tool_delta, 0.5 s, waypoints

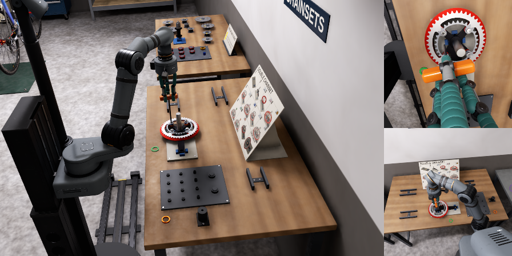R -152 860 1508, -1 100 0, 74 0 67, 27. Base. Camera 1070, -3 57 82, 100 5 0

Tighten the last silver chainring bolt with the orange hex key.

R473484498500500412473 B500499500
